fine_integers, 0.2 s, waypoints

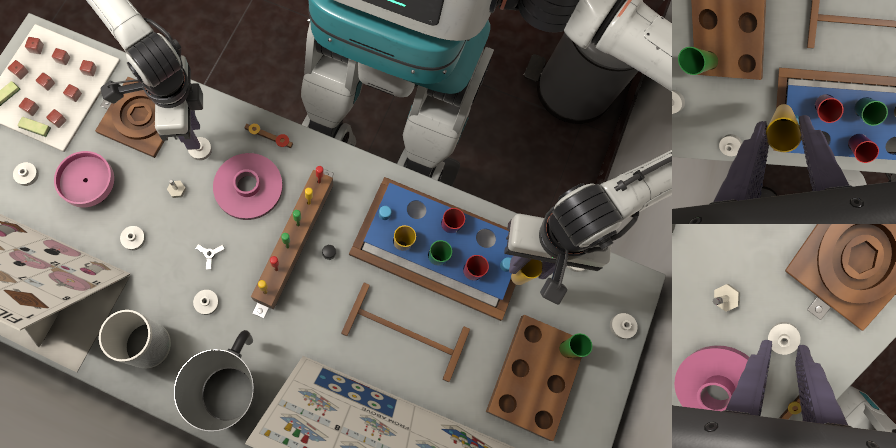R 361 -256 72, 0 0 -100, -89 -46 0, 28. L 382 372 170, 1 1 -100, 22 -98 -1, 34. Base. Camera 718 199 1185, -26 -12 -96, -40 92 -1
36063,-25555,7166,-26817,16333,15,2754,38248,37174,17004,-31148,-3391,-131,3415,0,0,0

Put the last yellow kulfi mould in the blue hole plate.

36045,-25583,7142,-26815,16338,23,2754,35078,33488,17704,-31216,-3413,9,2445,5,6,4
